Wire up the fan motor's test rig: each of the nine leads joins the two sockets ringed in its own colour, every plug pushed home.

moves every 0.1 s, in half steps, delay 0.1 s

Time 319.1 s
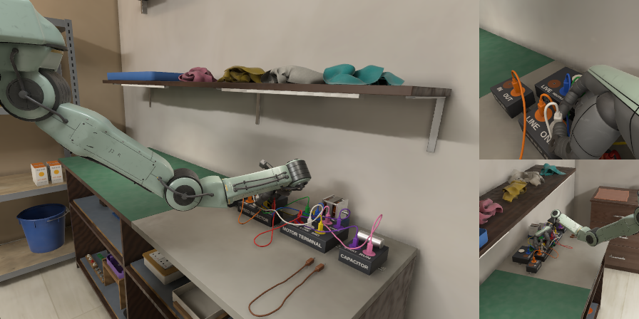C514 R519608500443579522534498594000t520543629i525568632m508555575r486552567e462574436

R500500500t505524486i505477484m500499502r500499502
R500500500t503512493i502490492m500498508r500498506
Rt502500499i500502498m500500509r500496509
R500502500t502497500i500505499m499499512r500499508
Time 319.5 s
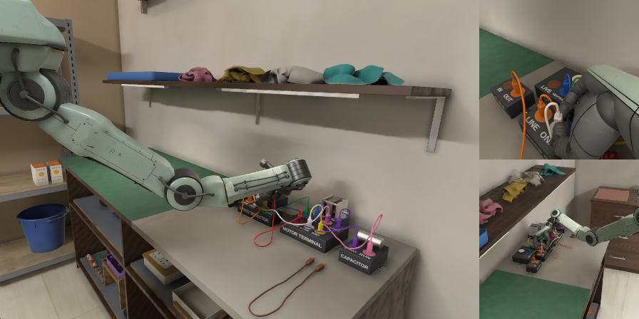C514 R519608500443579521534499594000t520543629i524568632m508553579r487550571e462574436

Rt502496500i499506499m499500511r500499506
Ri499505500m499499508r500500504
Rm500500503
R500492500
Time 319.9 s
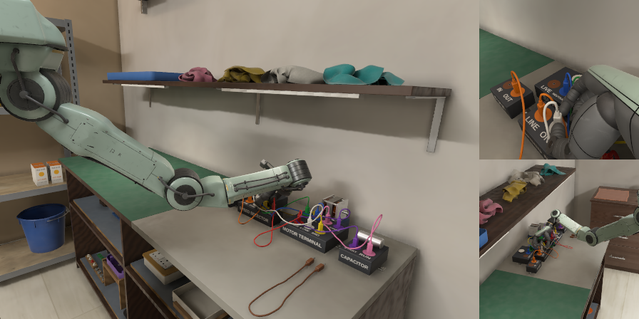C514 R519608500443579522534498594005t523539628i524574630m507552591r487549579e462574436

R498486501t499500500m500500499
R497482499t500501500m500500499
R497482499i500499500m500500499
R499482498m500500499
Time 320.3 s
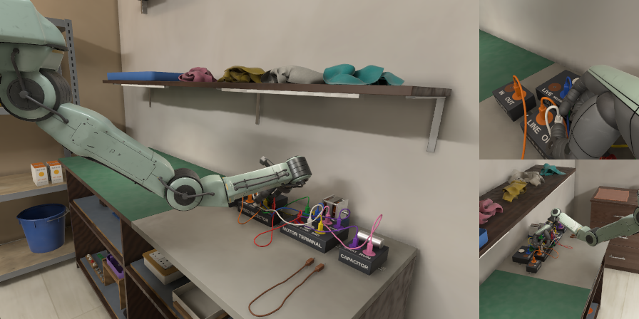C514 R518605500443579522534498594006t522539628i524575630m508553591r487549580e462574436

R499484498i500498500
R500490500i500499500
hold
hold
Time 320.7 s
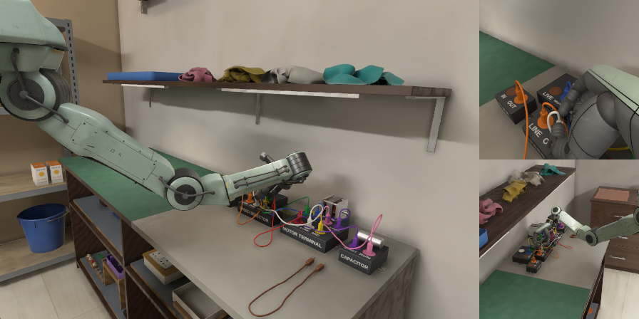C514 R518602500443579522534498594004t523540628i524573631m508552590r487549580e463574436

Ri500498500
Rt500504500i501495500
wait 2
Rt500501499i500497499m500500499
Rt500508496i501492495m500500497r500500497
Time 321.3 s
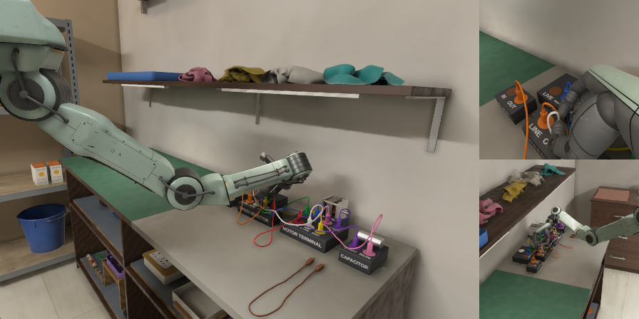C514 R518602500443579522534498594000t523543628i525569631m508552590r487549580e463573436

Rt500501500i499500500m501500500r500499500
Rt500502499i500497499m500500499r500500499
Rt501506497i501493497m500500496r500500497
R498506501t500499501i500502501m499500501r500500501
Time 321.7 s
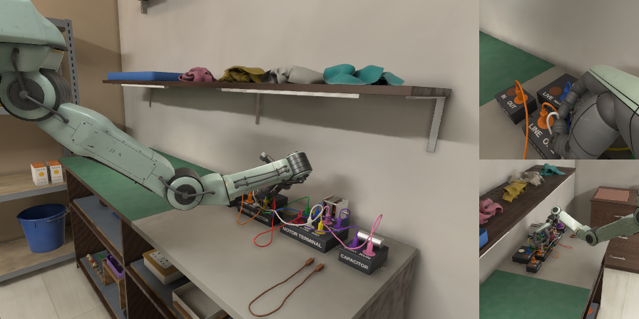C514 R518602500443579522534498594000t523546627i525567630m508552588r487548579e463573436

R498512501t500499502r500500502
R497516499t499499502i499503502m500500503
R496516500m500500501
R494522501
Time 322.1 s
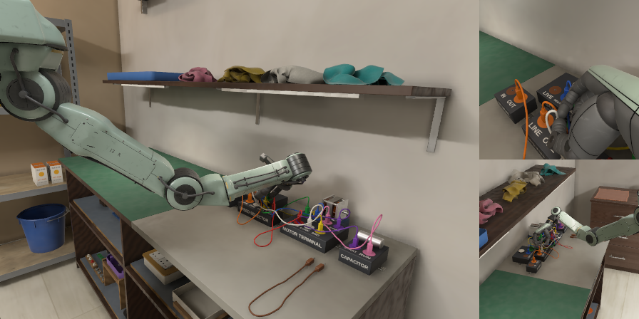C514 R518603500443579522534498594000t524546627i525568630m508552589r487548579e462574436

R494526501t498497503
R493530499t497497503
R491534500
R492536502t496496504i499502502
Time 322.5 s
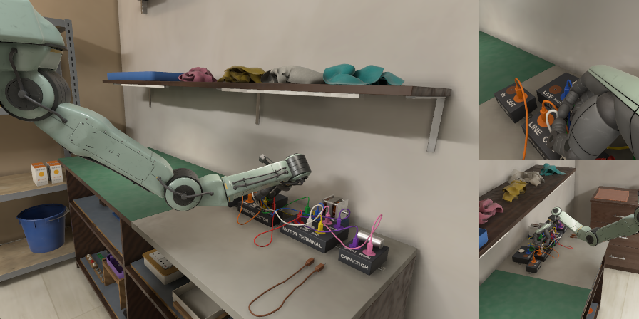C514 R518604500444579523534497594000t524546627i525568630m508552589r487548580e462574436

R492532502
Rt496495505i499502503
hold
Rt495494505
Rt495494506
R492530502t495491506i499503504
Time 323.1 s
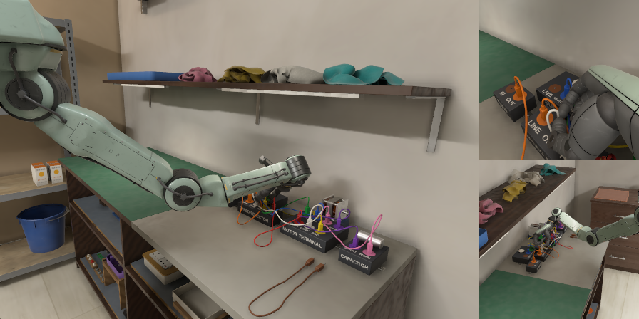C514 R518605500444580523534497594000t524547627i525568630m508552589r487548580e462574436

R496516502t494491506
R500504500t494490506i499504504
R500504500t494490506
R501502497t495490505i500502500
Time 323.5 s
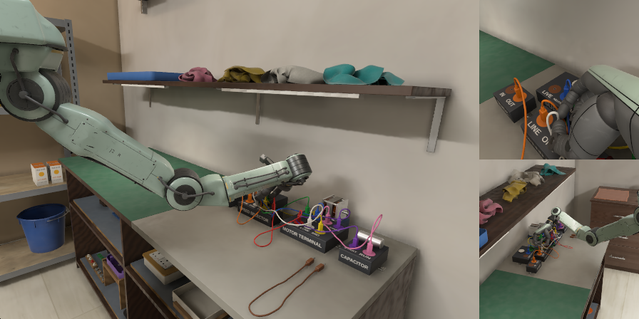C514 R519604500443579522534498594000t522544629i524571633m508552589r487548580e462574436

R510478493t496487504i500502498
R523448488500504500500t498486501i500505497
R530416480500516500500t503497496
R528408466498530501500t504503496
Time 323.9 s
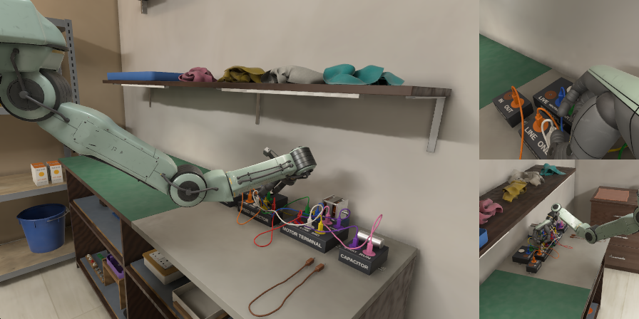C514 R522596498444579523536498593014t518531633i524575631m508552589r487548580e465571436

R522436442497542499500t503505497
R518476419496548500500
R516500407496550502500
R517508400496556502500
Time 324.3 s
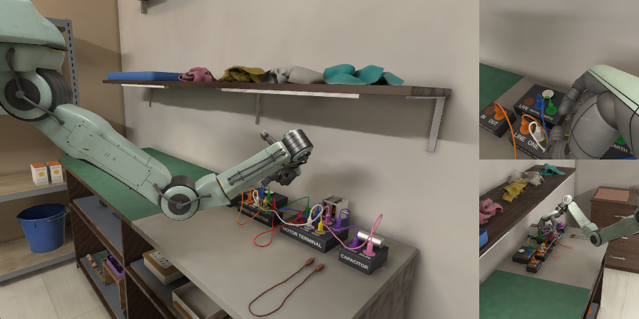C514 R528584484454580538565500576010t522535629i524577631m508552589r487548580e462577428

R514514399496562500500
R512514400496566500500
R513516402496568500500
R513518406494568501500
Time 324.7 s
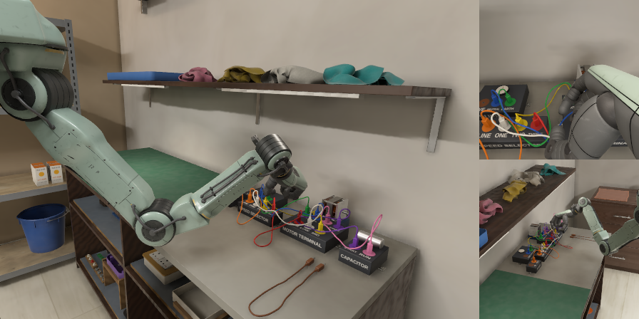C514 R532587463477581553593502537010t522535629i524577631m508552589r487548580e450590417

R512520407494566501500
R513524406493566499500
R515528405493568499500
R517534404494568501500
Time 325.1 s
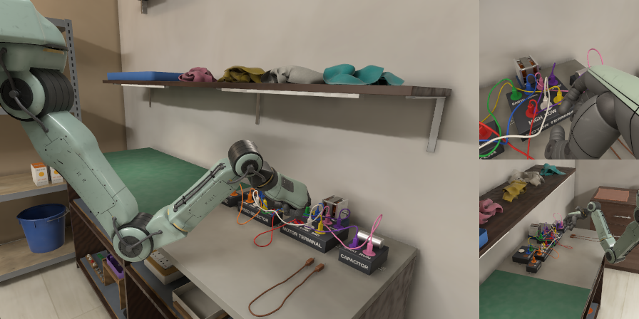C514 R536591442506583555599502486010t522535629i524577631m508552589r487548580e437599414

R520546405494566501500
R524564410493564499500
R522576424493554499500
R518578455494538501500
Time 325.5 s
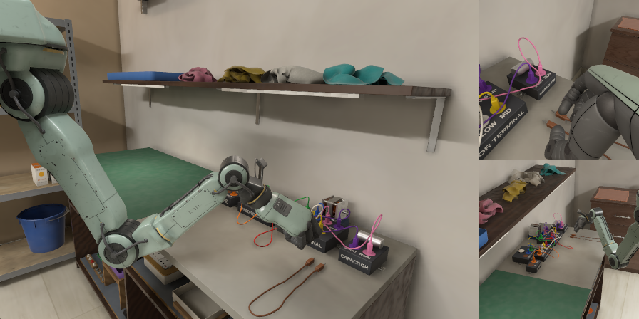C514 R542602421530585543581501441010t522535629i524577631m508552589r487548580e428604414

R513566482496522500500
R507536496497510499500
R501512502
hold
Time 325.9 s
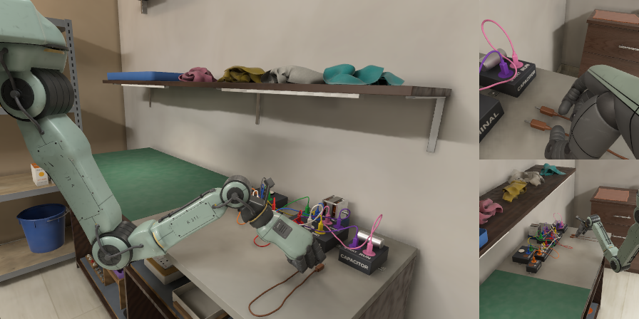C514 R544613416536586537571500430010t522535629i524577631m508552589r487548580e423606415

hold
R503520501489498510500
R504538500482498518500
R504538498487500513500
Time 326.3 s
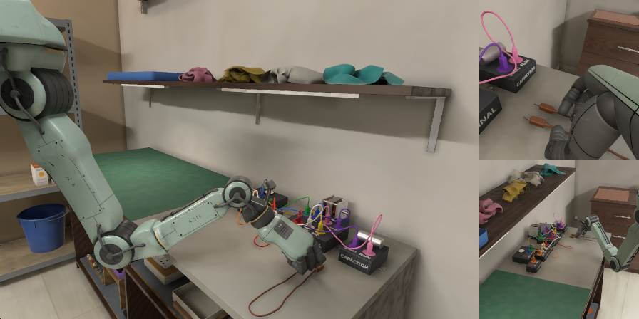C514 R544616416531589532572500430010t522535629i524577631m508552589r487548580e424605416

R503530501494500505500
R506516508
R512504514
R515502517
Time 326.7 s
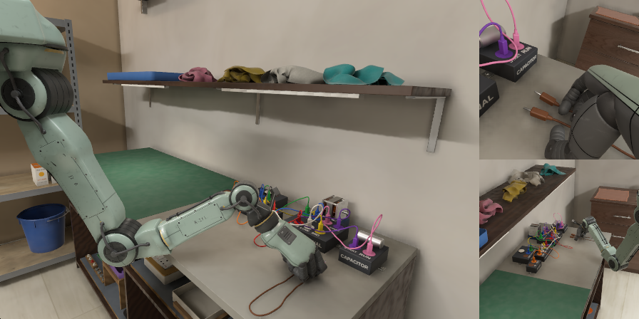C514 R546621417528592528572500430010t522536629i524577630m508552589r487548580e426605417

R518502518i499501500
R518502518
R515504517i500499500
R510506511i500499500
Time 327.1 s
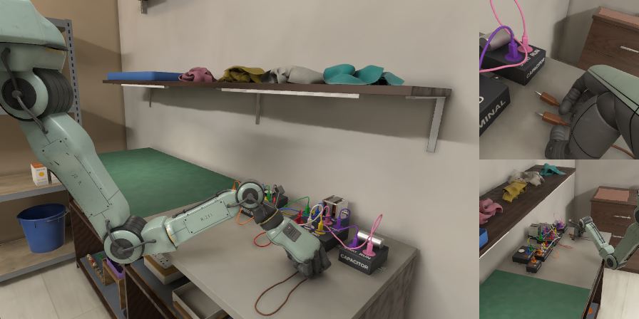C514 R549621421527592529572500430010t522536628i523577630m508552589r487548580e429603418

Rt501502499i501497499m500500499r500500499
R501506502t501505498i501494498m500500497r500500496
Rt501509497i501491497m500500496
Rt501509497i501492497m500500496r500500496
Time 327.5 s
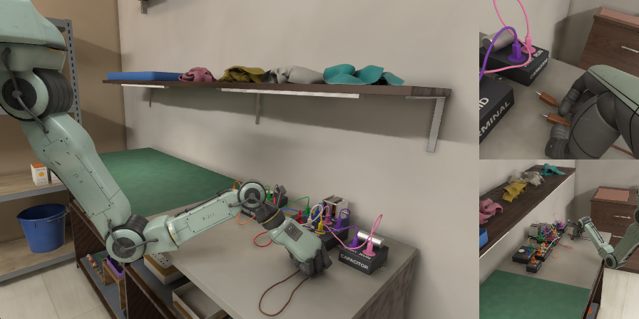C514 R550622421528592528572500430005t523539627i524573629m508552587r487549577e430603419

Ri501494498m500500496r500500497
Rt501505498i501495498m500500496r500500497
Rt500506498i501494498m500500496r500501497
Rt500507498i501493498m500500496r500501497
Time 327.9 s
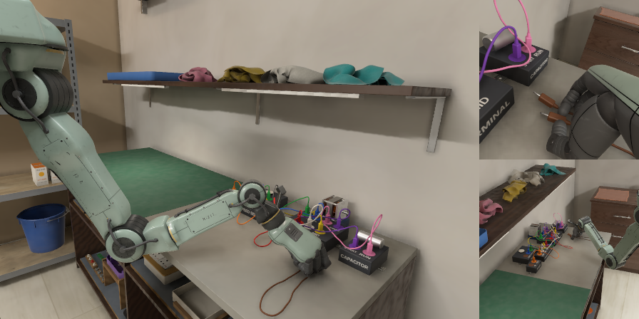C514 R550622421528592528572500430000t523543626i525570628m508552582r487549573e430603419

Rm500500496r500501497
Ri501492498r500501497
Rt501508497m500501497r500501497
R495502503t501510496i502490496r500501498
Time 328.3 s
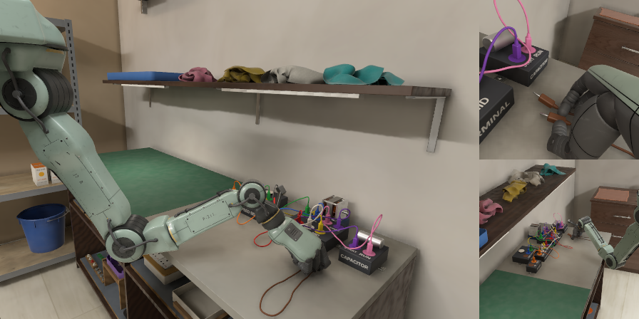C514 R550621421528592528572500430000t523543627i524570629m508552578r487550569e430603419

R475486517497496499500t501512495i502488494m500502499r500501498
R450468534495492498500t501513494i502487493
R425460551489484496500t502513494
R404464564485476496500i503486493
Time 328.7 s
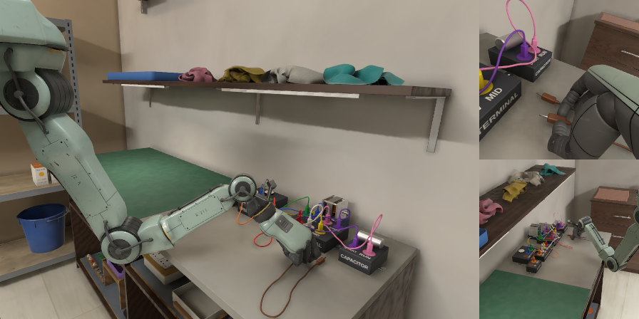C514 R543617426528592527575497434000t522544627i524570630m508554576r486551567e426604420

R396470570480472496500
R395474572478468496500
R395478572477462494500
R394480571474460493500
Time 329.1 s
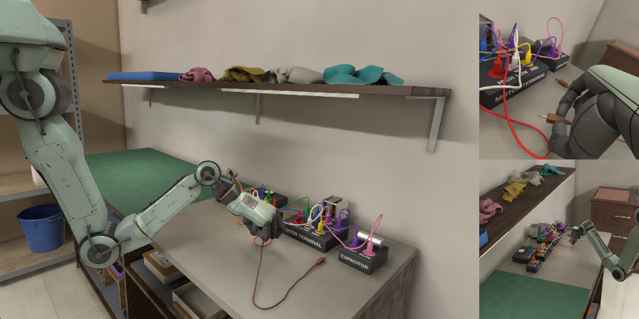C514 R520611442527595518587484453000t522544628i526569631m508554576r486551567e410610422

R393482572472458494500
R393482572471456492500
R394484573471454492500
R395484572470452493500
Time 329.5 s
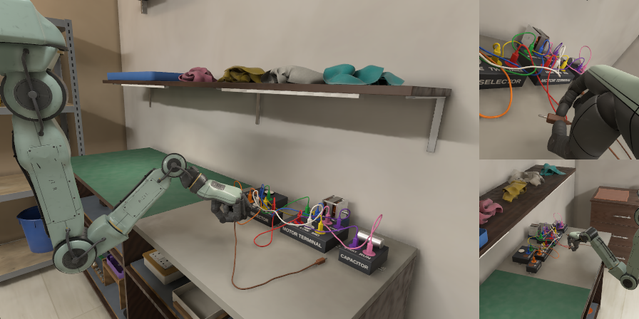C514 R496607457530595505595471488000t522544628i526569631m508554576r486551567e392613420

R401486570470454493500
R407488569472456494500
R412486571472456494500
R414484574472456494500
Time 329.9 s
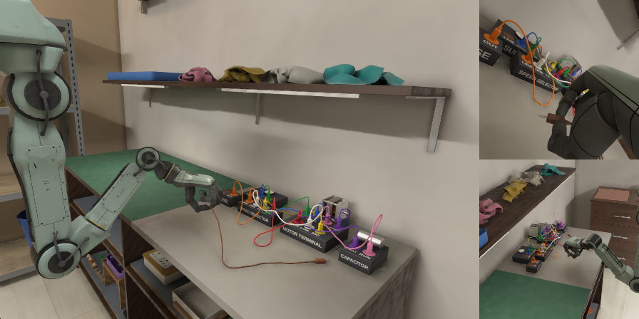C514 R475604472536593494591467527000t522544628i526569631m508554576r486551567e383614415

R418484581472456494500
R422484590472456494500
R438480600471454492500
R464478612470454493500
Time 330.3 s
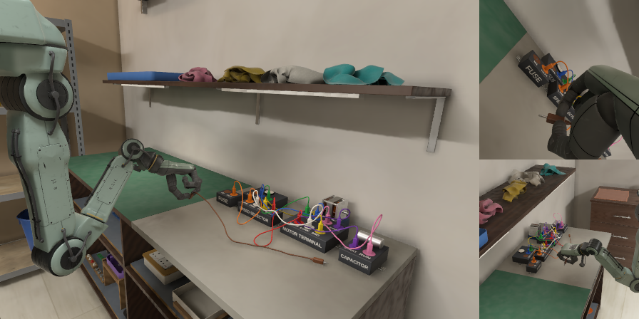C514 R458600490545588487574471561000t522544628i526569631m508554576r486551567e384614416

R501478614470456495500
R547480602472458494500
R583484586474458493500
R603488572477460494500
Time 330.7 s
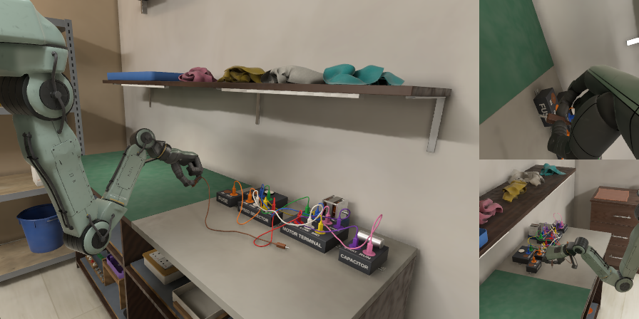C514 R463596513555582483548486586000t522544628i526569631m508554576r486551567e393611436

R609494562479464495500
R611504561483468493500
R601518555486474494500
R575536538488480495500
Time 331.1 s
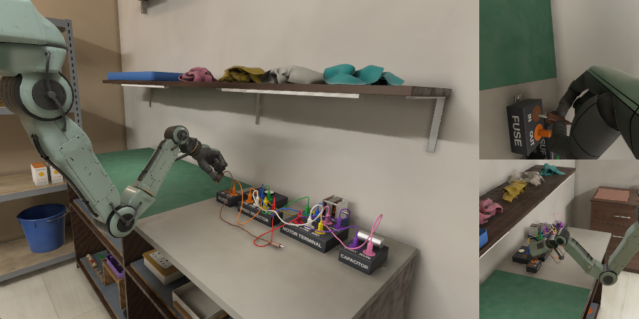C514 R486596527562577484525500597000t522544628i526569631m508554576r486551567e407605450

R545540522494486496500
R521524510
hold
hold
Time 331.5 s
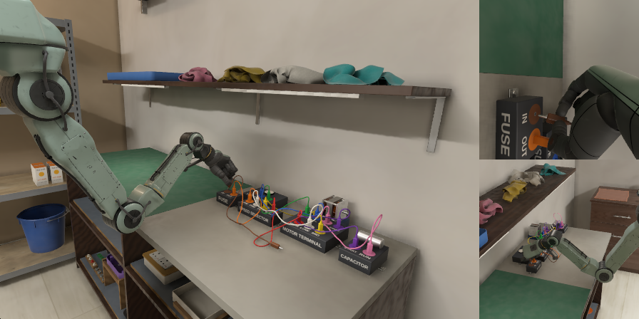C514 R495602531565575486517504598000t522544628i526569631m508554576r486551567e413602453

R500498500502500499500
Rt503514493m500500499
R500500500
hold
hold
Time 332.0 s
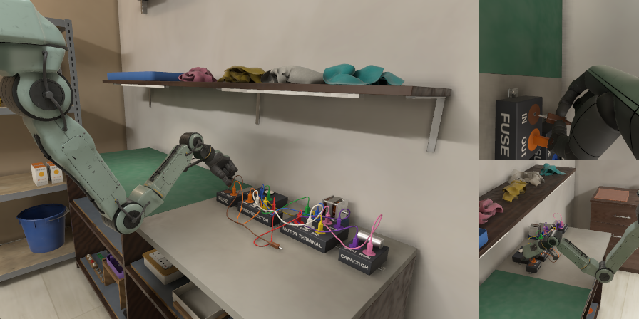C514 R495602531565575486517503598000t522544628i526569631m508554575r486551567e412603452

hold
R500500500499500498500
R497498499501500488500
R493498499504500478500
R488500499505500470500
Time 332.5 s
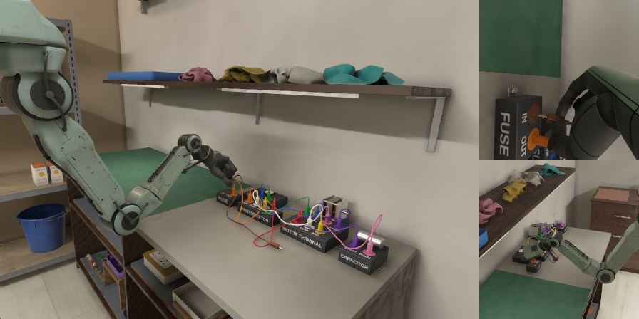C514 R495602531569571487517501598000t522544628i526569631m508554575r486551567e411603451

R488500499505500466500
R488502499504500464500
R487502497505502466500
R488502499504502469500
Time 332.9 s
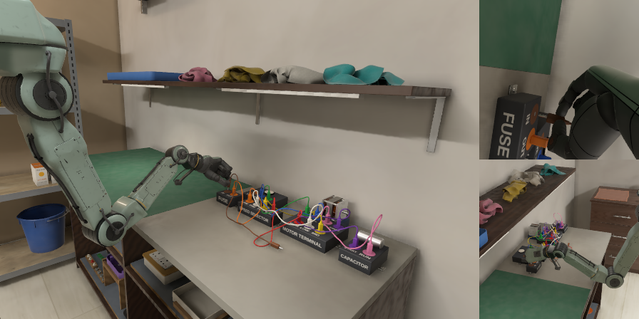C514 R493601531585552489517493598000t522544628i526569631m508554575r486551567e402608444

R491504500504500473500
R496506500503498483500
R497504499
R500506500
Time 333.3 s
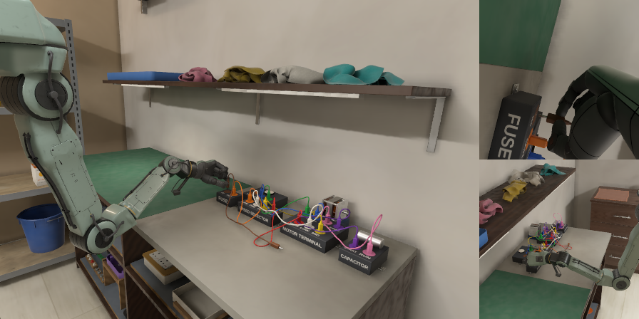C514 R492601531592538490515488598000t522544628i526569631m508554575r486551567e396611437

R500508500
R500508500t504513494
R500508500
hold
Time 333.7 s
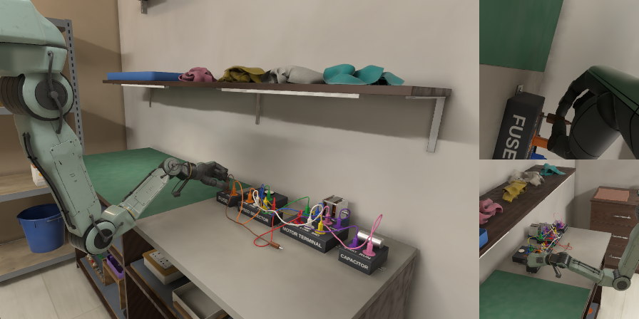C514 R492603531592538490515488598000t523544628i526569631m508554575r486551567e396611437

R500504500
hold
hold
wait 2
R502508499502500499500t504517491i502484490m500500501
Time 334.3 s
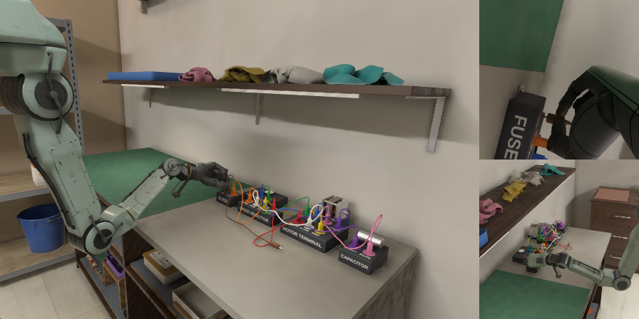C514 R491603531592538490515488598000t523544628i526569631m508554575r486551567e396611436

R501514497t505524486i504478485r500500501
R501518497502500499500t505525485i505477484
R504520498t505526484i506476484
R503522496
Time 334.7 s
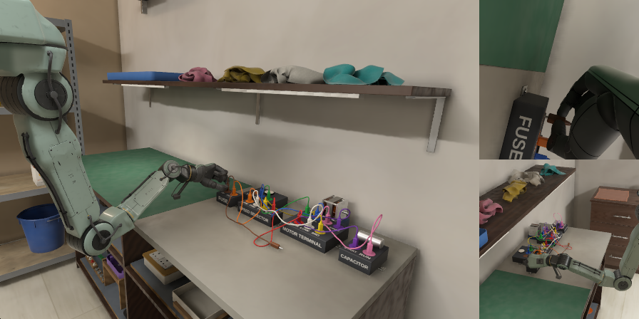C514 R491605531592537491515486598000t523543628i524569631m508554576r486551568e395611435

R503524496t506526484i506476483r500500499
R501526497
R501524497
hold
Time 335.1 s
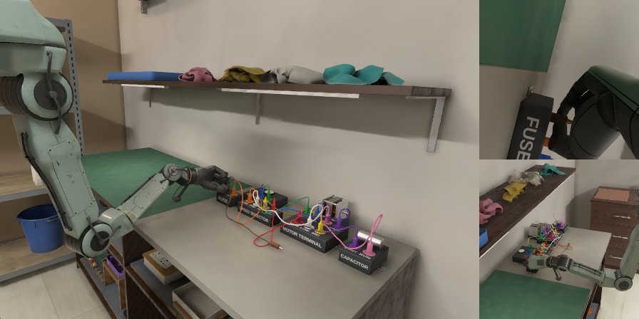C514 R492607530593537491515485598000t522545627i524570631m508554576r486551567e395611434

Rt505524485i506474482m500500499
hold
hold
R502510499t504519490i504480488
R500500500t502506497i502492496
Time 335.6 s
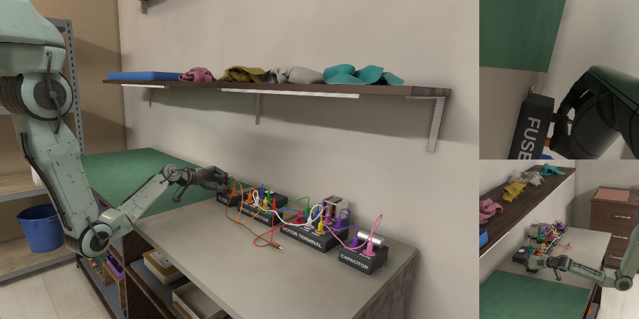C514 R492607530593537491515485598000t521546627i524570631m508554575r486551567e395611434

R500500500t500499500i500499500
R497496499t500500499
R476476501i499500500
R456450502t500500499i500500499
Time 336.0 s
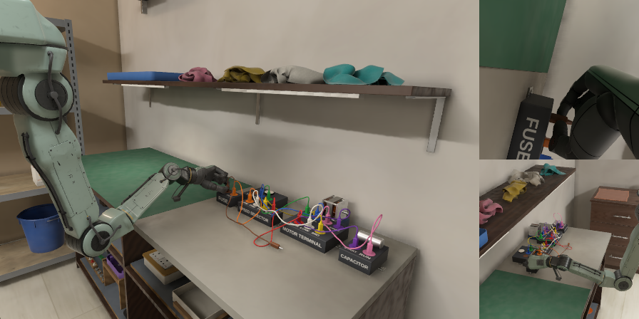C514 R491606531592538491515486598000t521544628i524571632m508554575r486551567e395611435

R455426491499504503500t500497500i500502499
R472418471500508504500t500493501i499506499m500499506r500498505
R511442436499512507500t501492502i499506500m500497509r500497507
R546476405500514509500m500499510r500498510
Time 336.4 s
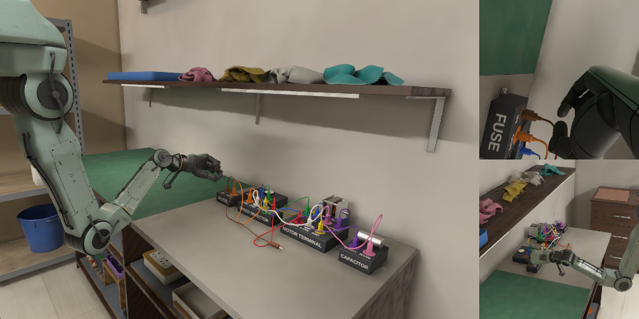C514 R483592528591539489518486597003t521542627i524573631m508554576r487551568e394611436

R562492391500516509500i500502500m500500507
R565498389498518510500m500501505r500500505
R564502392499518512500r500500503
R563504393499520512500m500500502
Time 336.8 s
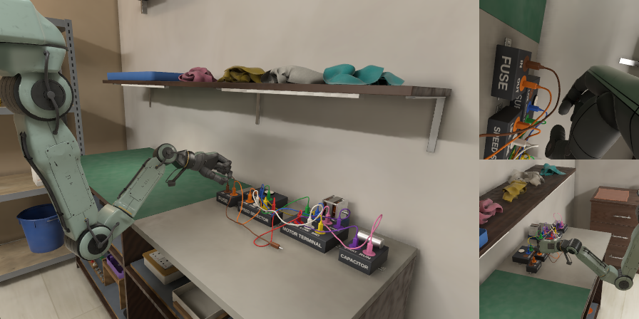C514 R495589505587545479530489595010t522536629i523578631m508553587r487549578e396612431

R564506392499520512500
R564508392499520512500m500500501
R563510393499520512500
R563514394499518512500
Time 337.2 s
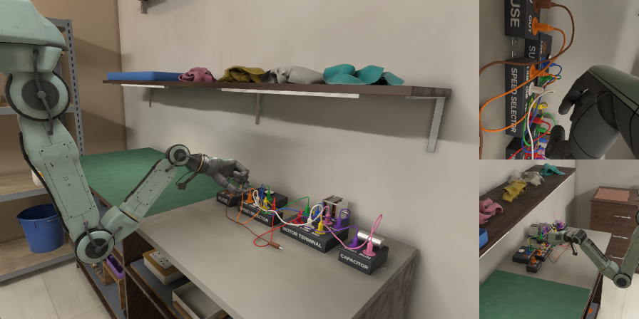C514 R509591480578553467543492590010t522536629i523578631m508553589r487549580e400612428

R564520396498518510500
R563528397498518510500
R558542402500514509500
R554556411499512507500
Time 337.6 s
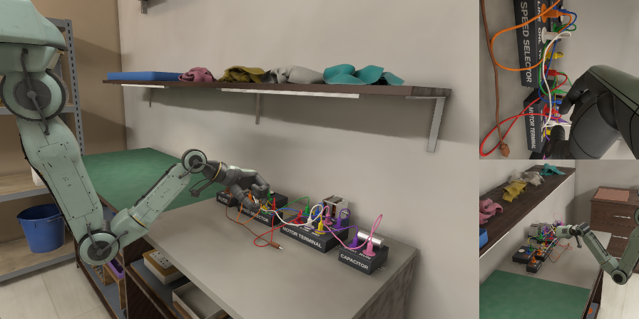C514 R522596456568559457555497583010t522536629i523578631m508553589r487549580e406611426

R538566436500510504500
R519564466499506503500
R505540488
R502514499
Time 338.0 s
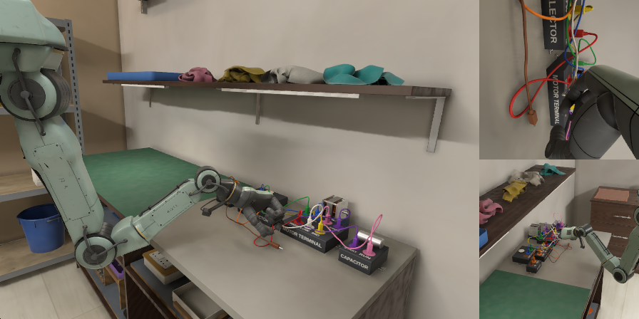C514 R530609441562562453561499579010t522536629i523578631m508553589r487549580e406611422

hold
hold
R498522501
R496542500
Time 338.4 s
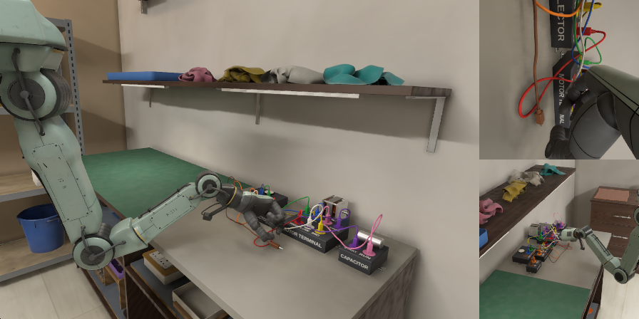C514 R531611441562562452561499579010t522536629i523578631m508553589r487549580e406611422

R496542500
R500528500t500501500i500498500
R500516500501498502500t500504500i500495500
Ri500495500
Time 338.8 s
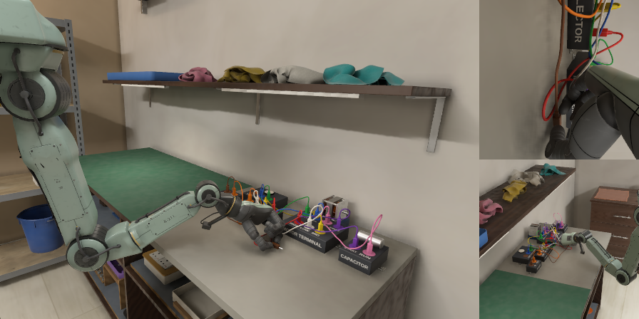C514 R530619441562562452561500579010t522536629i523578631m508553589r487549580e402612421

Ri501494499
Ri501494499
Rt500501500i501494499
Rt500501500
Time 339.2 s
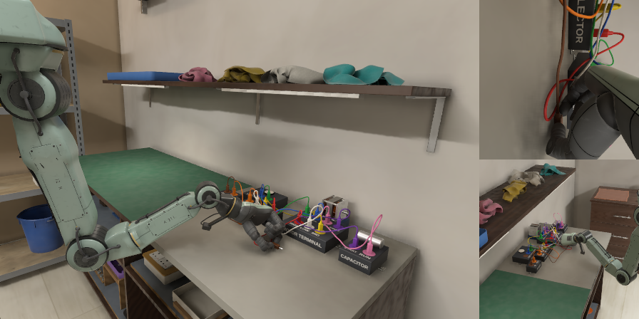C514 R530619441562563453561499580004t522540629i524573631m508553589r487549580e402612421

Rt500503500i500495500
Rt500504500
Rt500501499i500498499
Rt501506497i501494497m500500498r500500498
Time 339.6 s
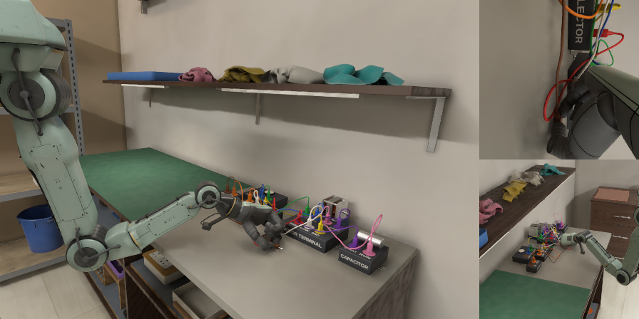C514 R530619442562563453561499580001t522541629i524569631m508553589r487549580e402612421

Rt502509495i502490495m500500496r500500496
Rt502511495i502489495
Rm500500496r500500496
Rm500500496r500500497
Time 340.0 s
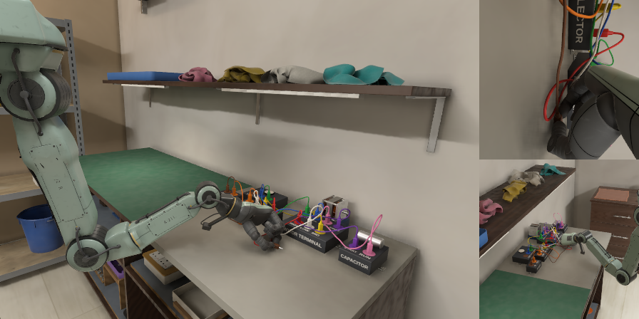C514 R530619441562563453561499580000t522542628i524569630m508553586r487549576e402612421

Rm500500496r500500497
Rm500500496r500501497
R499498503500502500500t502512494i503488494m500500496r500501497
R495474516504506500500t502514493i503486492r500501497
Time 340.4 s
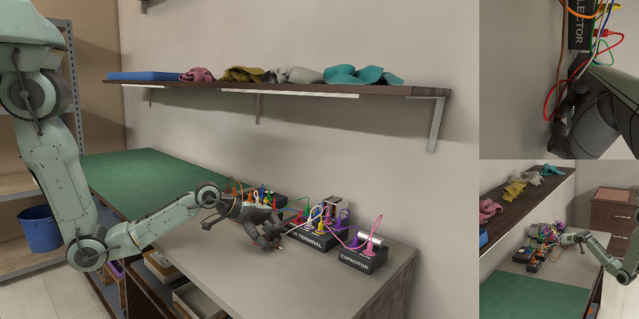C514 R530619441562563453561499580000t522542628i524569631m508553581r487549572e402612421

R492444533511512499500t502513494i502487493m500500497r500501497
R490432552522524500500t501511495i500489494m500501497r500501497
R492434564531536500500t501507497i500493496
R492442569538542499500t502508496i501491495m500501498r500502498
